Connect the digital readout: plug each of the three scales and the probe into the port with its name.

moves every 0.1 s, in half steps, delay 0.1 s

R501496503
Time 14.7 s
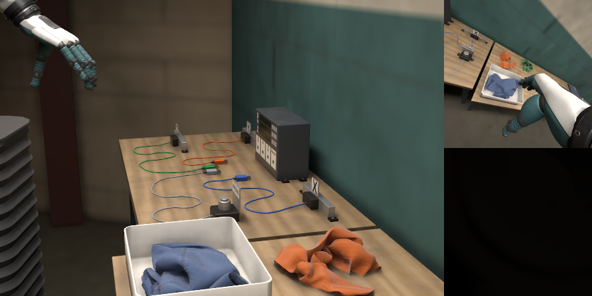C516 R417547547500600500600500492096t515488623i521606624m504606625r487607622l472604602e312495542

B501502502
B505507508
B509514516
B514522524
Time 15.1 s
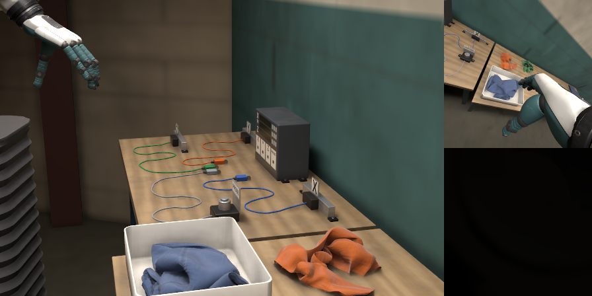C516 R419547549500600501600500493096t515488623i521606624m504606625r487607622l472604602e314494544

R509498510 B518530532
B522537539
B525542545
B529548551
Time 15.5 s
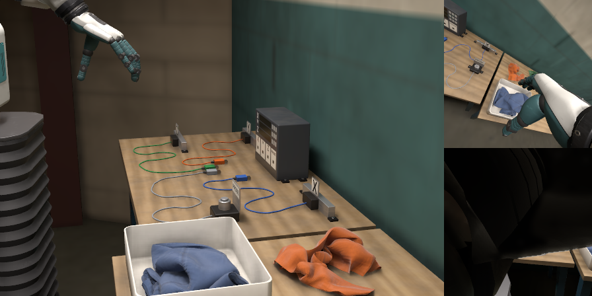C516 R439547574500600500600500504096t515488623i521606624m504606625r487607622l472604602e332493556

B531552556
B532556560
B534559563
B535561565
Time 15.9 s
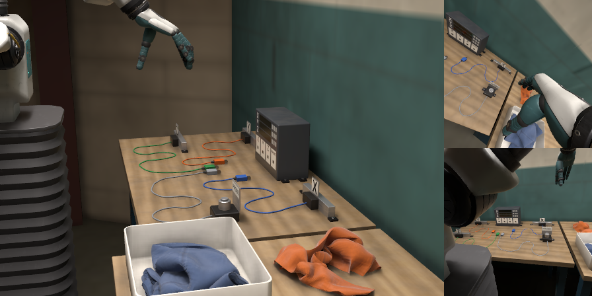C516 R465548618500600500598500520096t515488623i521606624m504606625r487607622l472604602e362494581

B535562566
B535563567
B535561565
B534560564
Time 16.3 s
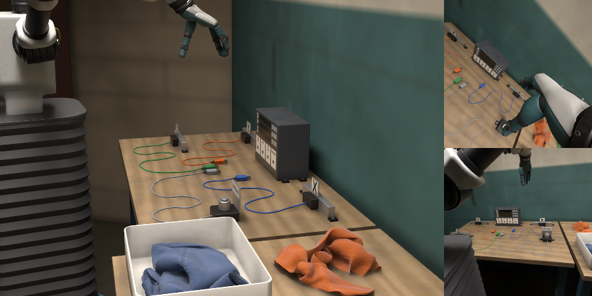C516 R486548675499600500592501539096t515488623i521606624m504606625r487607622l472604602e391494617

B533557561
B531552557
B528548552
B525543546
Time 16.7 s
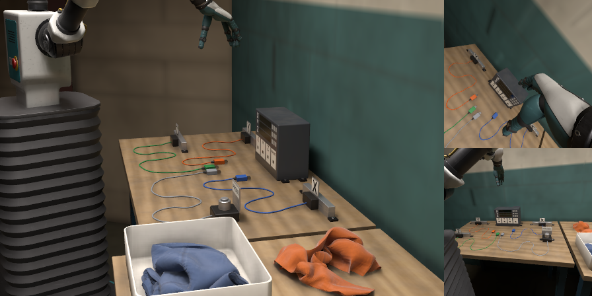C516 R495547729500600500584500555096t515488623i521606624m504606625r487607622l472604602e413495655

B522537540
B518530533
B514523526
B510516517
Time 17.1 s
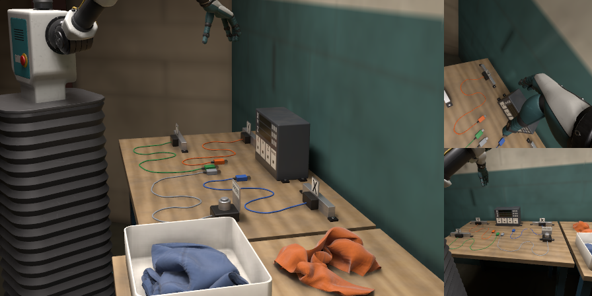C516 R495547763500600500577500564096t515488623i521606624m504606625r487607622l472604602e423495682

B506508509
hold
hold
hold
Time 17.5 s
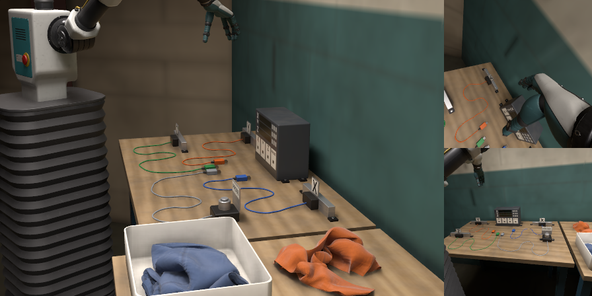C516 R495548769500600500575500566096t515488623i521606624m504606625r487607622l472604602e425496690

hold
hold
hold
hold
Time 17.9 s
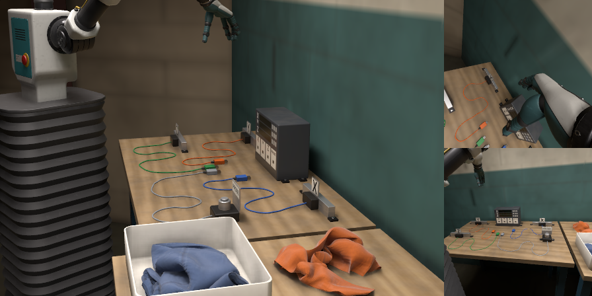C516 R495547769500600500575500566096t515488623i521606624m504606625r487607622l472604602e425494691

hold
hold
hold
hold
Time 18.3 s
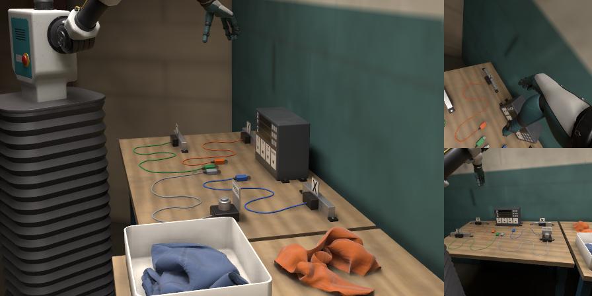C516 R495548769500600500575500566096t515488623i521606624m504606625r487607622l472604602e425495691

R499498503
R502498499500502500500
R507502497502504499500
R514504492504506498500
R518508487504510498500
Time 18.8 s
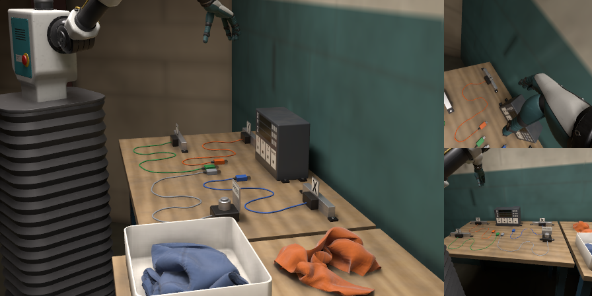C516 R496548769500600501576500565096t515488623i521606624m504606625r487607622l472604602e426496690

R524508485504512500500
R526512484506514499500
R530516484507518497500
R536520482507522497500
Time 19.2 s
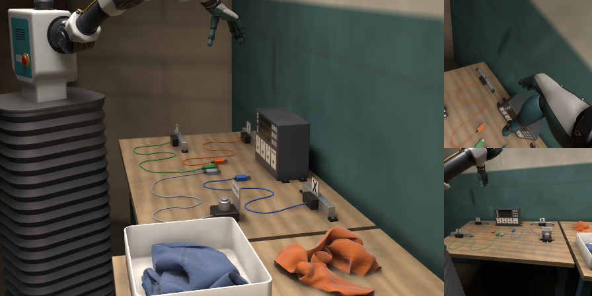C516 R501550765500600504581497559096t515488623i521606624m504606625r487607622l472604602e429505686

R539524480510524498500
R539528480510526498500
R538532483512528497500
R538532483513530499500
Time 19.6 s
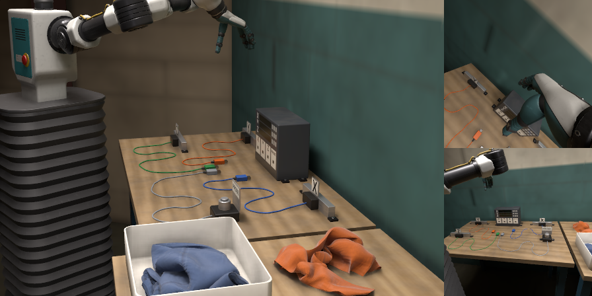C516 R509556761503599511590492544096t515488623i521606624m504606625r487607622l472604602e435522683

R537536485514532498500
R535538486514534498500
R531542491515534500500e516614521
R528542494515534500500e511602526
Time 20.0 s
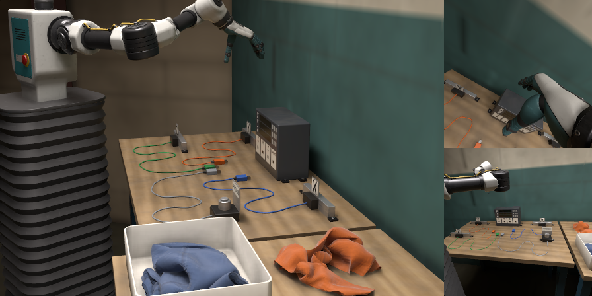C516 R517564758508598520597488521096t515488623i521606624m504606625r487607622l472604602e439543683

R525542497515534500500e509596531
R522542499515534500500
R515536500513532501500
R510536502513530501500
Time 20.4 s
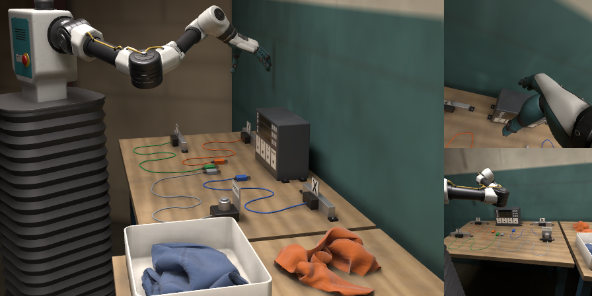C516 R523573757513595529599487496096t515488623i521606624m504606625r487607622l472604602e441563690

R506532504512528501500
R504528505510526502500
R502522505509522500500
R501520506507518501500
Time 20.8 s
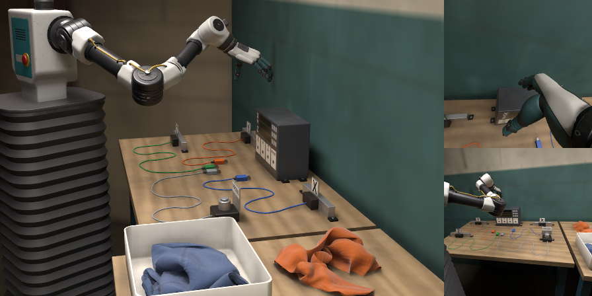C516 R525580758518592534596490475096t515488623i521606624m504606625r487607622l472604602e441576697

R498514505504512500500
R498508505504508500500
hold
hold
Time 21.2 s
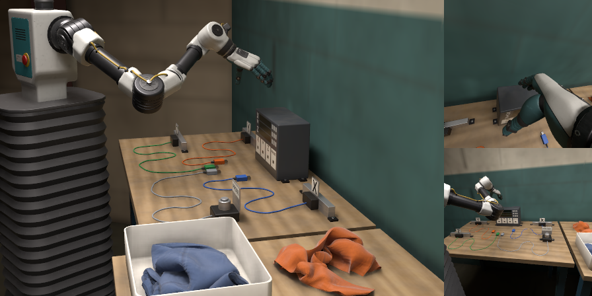C516 R526584759521591536593492465096t515488623i521606624m504606625r487607622l472604602e440582702

hold
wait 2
R497494503
R495492504
hold
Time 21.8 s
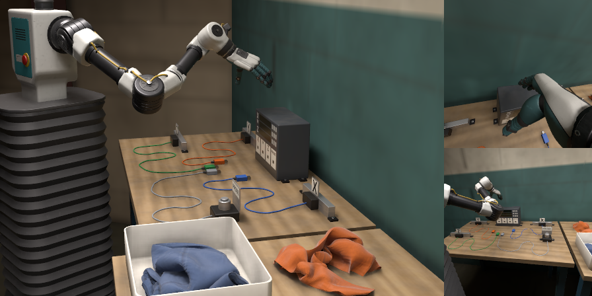C516 R526584759521591536593492465096t515488623i521606624m504606625r487607622l472604602e440583702

hold
R494498505t500501500i500499500m500499500r500499500l500499500
R474506520501500497500t500512501i500488501m500488500r500488500l500491505
R449518538503502497500t500512501i500486501l500492504
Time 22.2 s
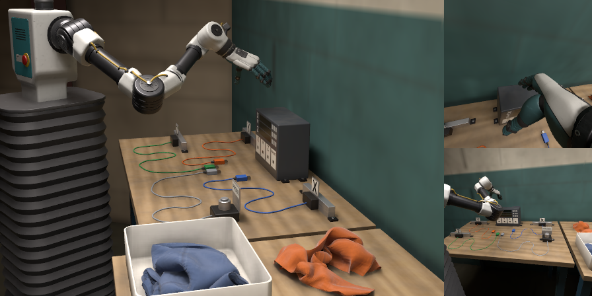C516 R525583759522591536593492465096t515489623i521604625m504605625r487605622l472603603e440583702

R430530544507510497500t500514500i500487500m500488500r500489500
R421538540510518498500t500513500i500488500m500488500r500488500l501489503
R432544524510526502500t500513500i500488500m500488500r500488500l500487502
R448546506509530505500t500514500i500488500m500488500r500488500l500488501
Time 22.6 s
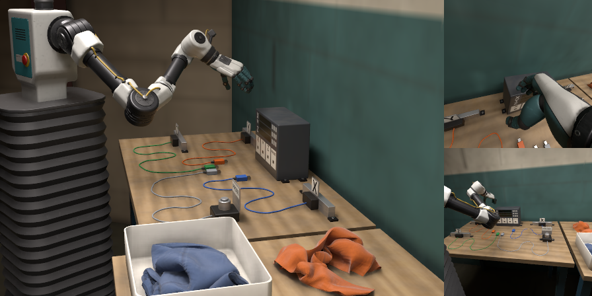C516 R511590767527588539590492456063t515508624i521585625m504587625r488588622l473588610e434594707

R464548492508534507500t500511500i500494500m500488500r500488500
R474548485506534508500t500503500i500495500m500495500r500495500l500499499
R479550483504536509500t500502500i500496500m500495500r500495500l500498499
R481552482502536510500t500503500i500497500m500498500l500497500
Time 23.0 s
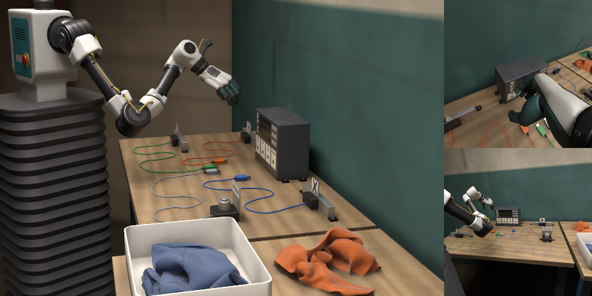C516 R504600765531588537577499436042t515518624i521575625m504576625r488576622l473579609e425606716

R481554482500534511500t501518496i500491498m500494498
R481556482499532512500t500506499i500496499m500498499
R481560482497534512500t500496501i500502501m500501501
R481564482495534513500i500505501m500502501
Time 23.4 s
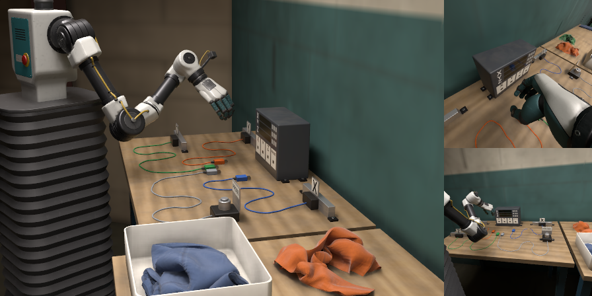C516 R501613761533590529559505419026t515529623i521569624m504571624r488573622l473576609e419612723

R480566485493532514500
R478570486491532515500
R476574485489532516500
R474578485489530514500
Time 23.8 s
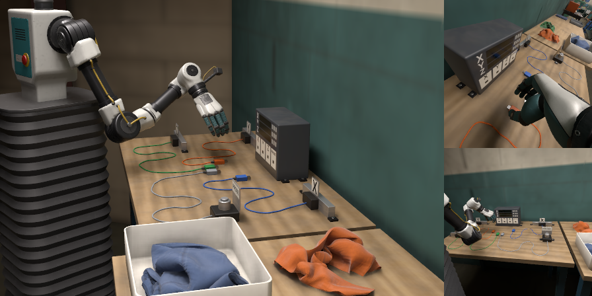C516 R497627757529594517538505408037t515521625i521573625m504573625r488573622l473576610e414616731

R477568488488524512500
R481552491491518509500
R487532495494512507500
R492516497
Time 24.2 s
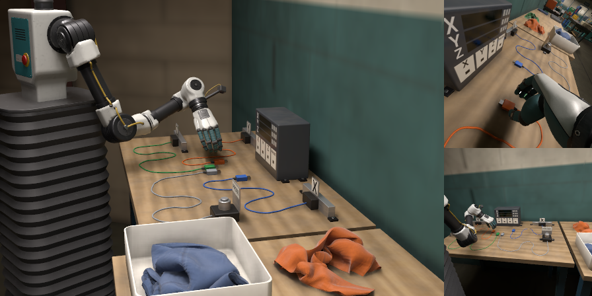C516 R493641754523597506522501403037t515521625i521573625m504573625r488573622l473576610e410619737

R496506500498502501500
hold
hold
hold
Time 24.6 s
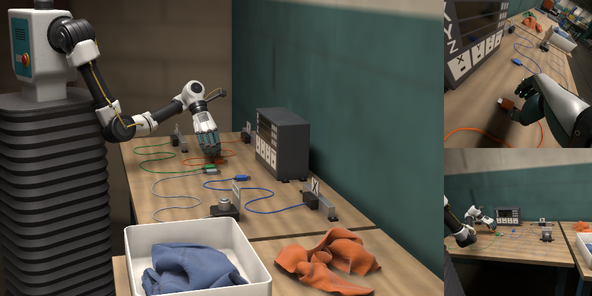C516 R492643753522597504521500402037t515521625i521573625m504573625r488573622l473576610e409619738

hold
R510520502500498500500
R520542504
R518544505500498500500
R508528503500498500500t500506500i500496500m500495500r500495500l500497500
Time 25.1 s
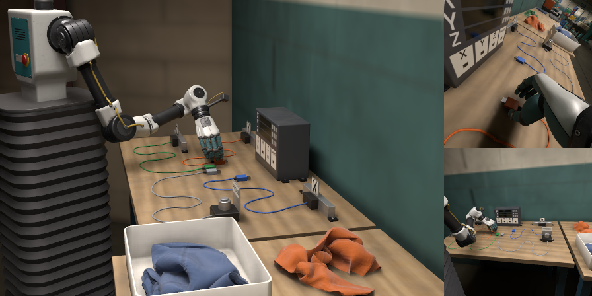C516 R495649754522598505522500402037t515521625i521573625m504573625r488573622l473576610e410619738

R500516500
R497508499t500506500i500496500m500495500r500495500l500496500
Rt500505500i500496500m500495500r500495500l500496500
Rt500504500i500496500m500495500r500495500l500496500
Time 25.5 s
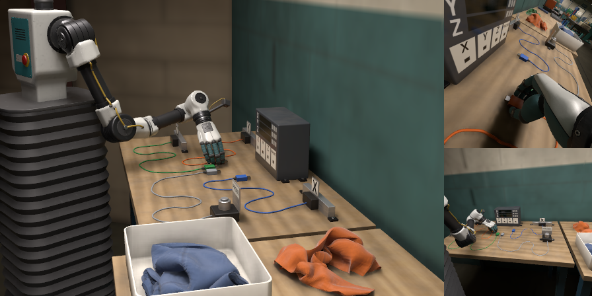C516 R495652754522598505522500403026t515527625i521569625m504568625r488568622l473572610e409619739

Rt499500500i500496500m500499500r500495500l500495500
Rt500503499i500499500m500499500r500496500l500494500
Rt500511497i500497499m500498499
Rt501517495i500494498m500496498
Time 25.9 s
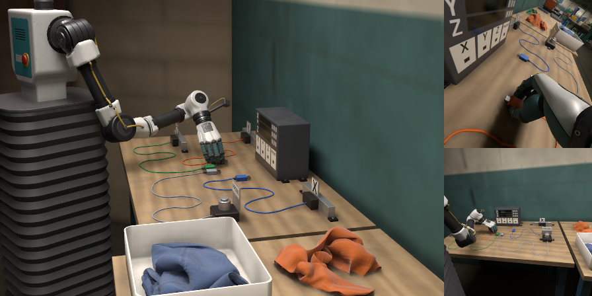C516 R495652754522598505522500403023t515528625i521566625m504566626r488562622l473565610e409619739

Rt501518495i500492498m500495498
Rm500494498l500499500
R498494501
R502482499t501515495i499491497m500493498
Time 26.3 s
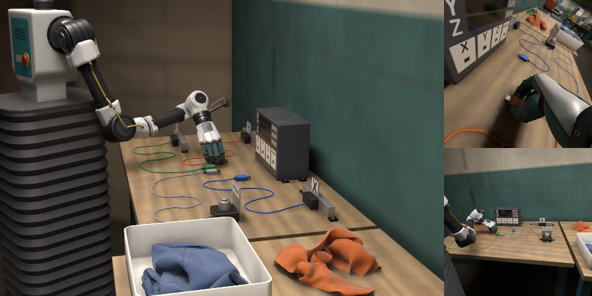C516 R495652754521598505522500403021t515531624i521567625m504567625r488561622l473563610e409619739

R508466494
R522450481
R536448464
R553454448
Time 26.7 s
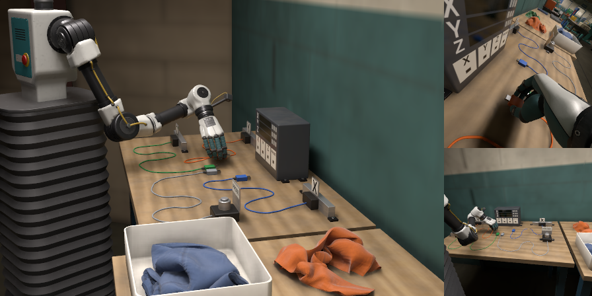C516 R499646751522598505522500403021t515530624i521567625m504566625r488561622l472563610e412618737

R562466442500502500500
R559480451
R549490467
R531496486
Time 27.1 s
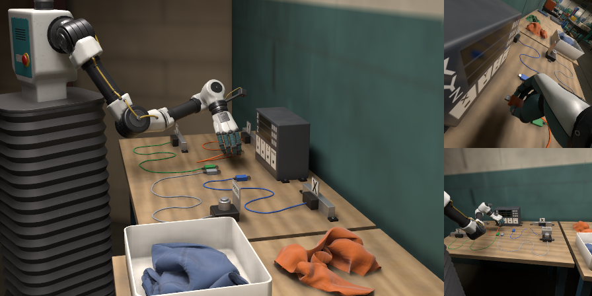C516 R511640741521598505522500402021t515530624i521567625m504566625r488561622l472563610e423611730

R518496496
R506498499
hold
R500496500
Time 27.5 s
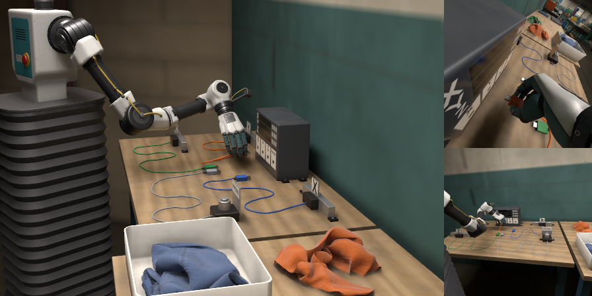C516 R515641740521598505522500402021t515530624i521567625m504566625r488561622l472563610e426609730

hold
hold
hold
R518496505498494501500
R539496509498490501500
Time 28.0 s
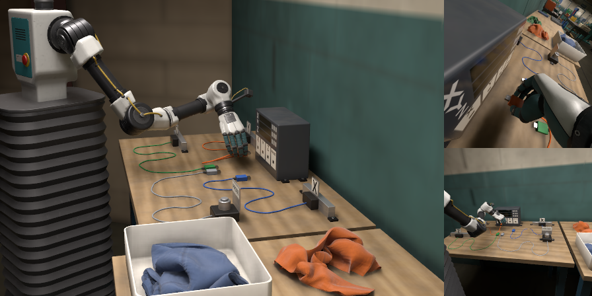C516 R515641739521598505522500402021t515530624i521567625m504566625r488561622l472563610e426609730

R546494510
R538496507
R527496507
R518496505
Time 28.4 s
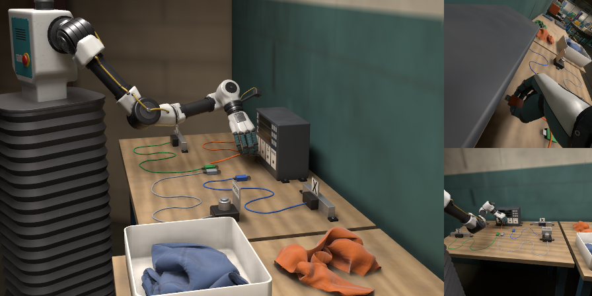C516 R524641741521598505526499403021t515530624i521567625m504566625r488561622l472563610e431606736

R513494505499502498500
R511494504
R506494504500502500500
hold
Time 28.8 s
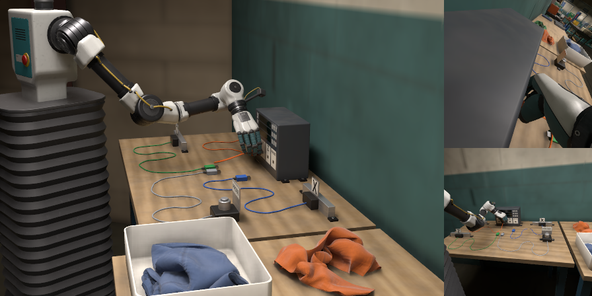C516 R527640742521598504525499403021t514530624i520566625m503566625r487561622l472563610e434604740

hold
hold
R510494507499506498500t503519494i500489497m501492497
R517494510499512498500t504530488i500483495m501488496
R522494514501516497500t506535484i500480493m501487494
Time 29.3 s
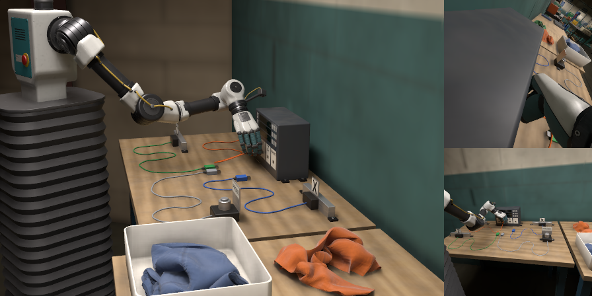C516 R527640742520598503523499403021t514530624i520566625m503567625r487562622l472563610e435603741

R523492516501518497500t507535484m501486494r500498499
R525492522501518497500m501485494r501496499
R527492525501518497500t509535483m501486495r501497499
R527492525502512495500r502493497
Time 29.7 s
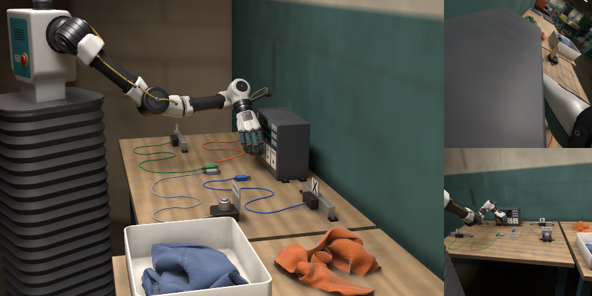C516 R529640743520598500510498401020t510533623i521566625m504568626r486564622l472563610e439598749

hold
R520492515505488496500
R519490513505476496500
R520490515502484495500t510533485r502493498
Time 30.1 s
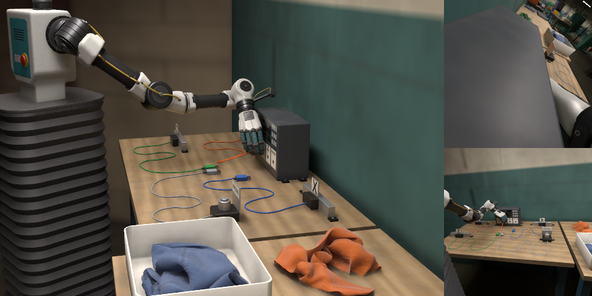C516 R530640744519598499506498400020t509535622i521568625m504571626r486566622l472563610e441595752

R518490516502498495500
R514490511502498495500
R506492504503488497500
R497494497503476497500r502492497
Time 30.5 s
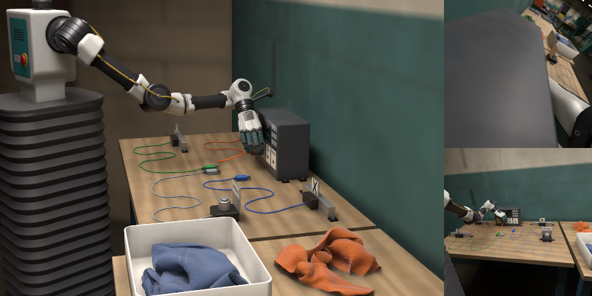C516 R530640744520598499510497401020t510535623i521568625m504570626r486565622l472563610e440597750

R490496491503472497500
R490496493
R494496496502492499500t505535483r500499500
hold
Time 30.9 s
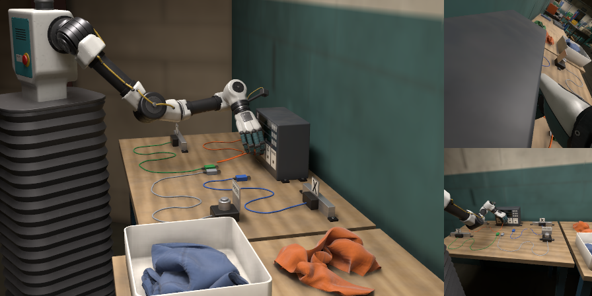C516 R529641743521598504524499403020t515533624i521568625m504568626r488560620l472563610e436602742

hold
Rt502528488i499483495m500490497
R497492497t500510497i500494499m500497499
R490484493t500499500i500501500m500501500r500501500l500501500
